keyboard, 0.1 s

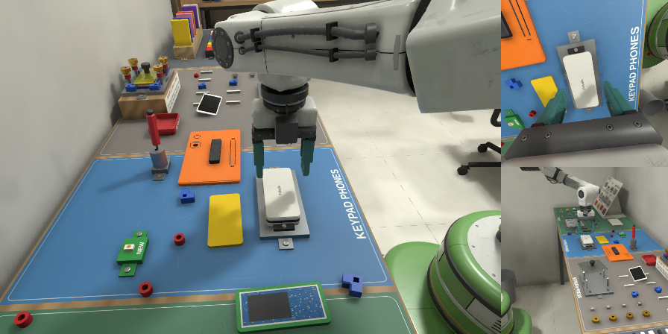R 42 325 422, 0 100 1, 100 0 2, 69. Base. Camera 1208, -3 61 79, 100 4 0

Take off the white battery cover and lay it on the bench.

> a1 f10 s1
